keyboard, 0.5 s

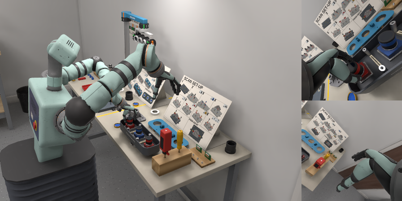R 62 482 995, 0 100 1, 87 0 50, 81, tips 13 -10 103, 18 89 104, 3 90 105. L -110 854 1423, 0 100 0, -84 0 -54, 43, tips 12 -12 104, 17 -68 105, 3 -67 106. Base. Camera 1746, 1 46 89, 100 -1 0

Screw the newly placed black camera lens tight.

L> x16 thumb 0 -7 0 index 0 8 0 middle 0 7 0
